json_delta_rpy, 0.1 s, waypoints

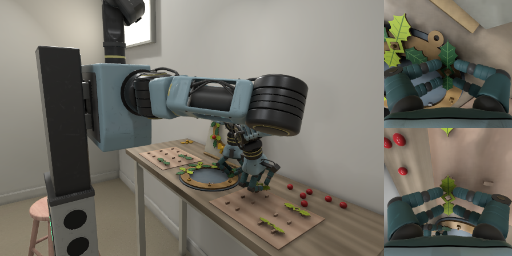R 438 -271 29, 36 1 -93, -93 -2 -36, 14, tips 19 -15 108, 19 15 109, -19 16 109, -19 -15 109. L 478 -101 1, 1 1 -100, 53 -85 0, 17, tips 19 16 108, 19 -17 108, -19 -17 109, -19 16 108. Base. Camera -178 -749 397, 56 80 -22, 82 -57 1

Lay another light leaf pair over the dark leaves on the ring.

{"right": {"position": {"x": 5.3, "y": 25.2, "z": 20.1}, "rotation": {"roll": -0.1, "pitch": 3.1, "yaw": 4.5}, "grip": 0.00, "thumb": {"thumb_x": 0.0, "thumb_y": 1.6, "thumb_z": -1.0}, "index": {"index_x": 0.0, "index_y": -3.5, "index_z": -2.1}, "middle": {"middle_x": 0.0, "middle_y": -4.8, "middle_z": -2.1}, "ring": {"ring_x": 0.0, "ring_y": 4.0, "ring_z": -2.4}}, "left": {"position": {"x": -0.9, "y": 2.5, "z": 9.3}, "rotation": {"roll": -0.6, "pitch": 0.5, "yaw": 0.2}, "grip": 0.22, "thumb": {"thumb_x": 0.0, "thumb_y": 4.1, "thumb_z": 0.0}, "index": {"index_x": 0.0, "index_y": -3.5, "index_z": -0.1}, "middle": {"middle_x": 0.0, "middle_y": -3.6, "middle_z": 0.0}, "ring": {"ring_x": 0.0, "ring_y": 3.8, "ring_z": 0.3}}, "base": {"forward": -0.2, "left": 0.4, "turn_left": 0.0}}
